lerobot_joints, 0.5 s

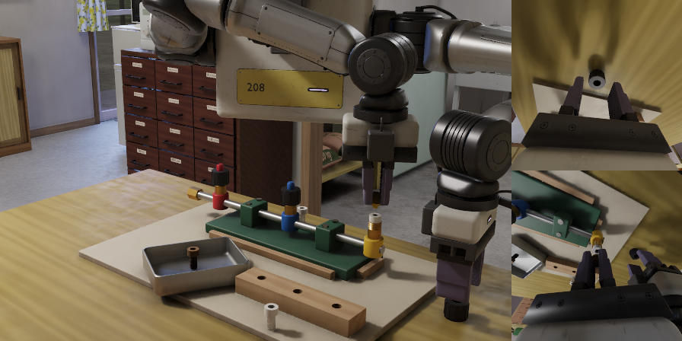R joints 108 -16 -112 68 -63 73 -110, 479 199 128, 0 0 -100, -12 99 0, 10. L joints 91 51 -101 93 -90 80 115, 559 310 49, 0 0 -100, 95 -31 0, 42. Torso joints 565. Base. Camera 1335 248 417, -93 -23 -29, -24 97 0
{"right_j1.pos": 108.2, "right_j2.pos": -16.3, "right_j3.pos": -112.0, "right_j4.pos": 67.7, "right_j5.pos": -62.5, "right_j6.pos": 73.0, "right_j7.pos": -110.4, "right_grip.pos": 11, "left_j1.pos": 90.7, "left_j2.pos": 50.5, "left_j3.pos": -100.9, "left_j4.pos": 93.2, "left_j5.pos": -90.1, "left_j6.pos": 79.6, "left_j7.pos": 114.8, "left_grip.pos": 44, "t1.pos": 564.9, "forward.pos": 0.0, "left.pos": 0.0, "turn_left.pos": 0.0}

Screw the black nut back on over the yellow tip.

{"right_j1.pos": 106.9, "right_j2.pos": -16.6, "right_j3.pos": -112.8, "right_j4.pos": 67.9, "right_j5.pos": -63.4, "right_j6.pos": 71.8, "right_j7.pos": -109.9, "right_grip.pos": 10, "left_j1.pos": 87.7, "left_j2.pos": 49.9, "left_j3.pos": -101.6, "left_j4.pos": 91.9, "left_j5.pos": -92.0, "left_j6.pos": 76.8, "left_j7.pos": 114.5, "left_grip.pos": 44, "t1.pos": 564.9, "forward.pos": 0.1, "left.pos": -0.1, "turn_left.pos": 0.0}
